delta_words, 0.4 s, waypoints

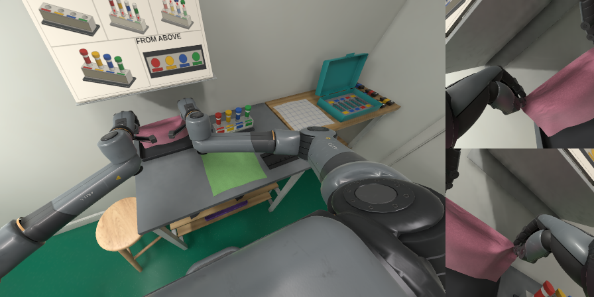R -162 431 534, -20 82 53, -31 -57 76, 0, tips 18 41 122, 24 55 125, 6 52 123, -14 43 56. L -350 430 460, -22 83 52, 30 56 -77, 0, tips 18 -39 122, 24 -54 124, 6 -52 123, -14 -43 57. Base. Head -22 51. Camera 1411, 0 78 63, 100 0 0

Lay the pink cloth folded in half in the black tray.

R left 49 down 17 away 122 tipaway 9 tipleft 4 open 1t500507498i499493498m500498499r500499501 L left 47 down 18 away 119 tipaway 9 tipleft 4t501491497i499507497m500504498r500500500 B500500500
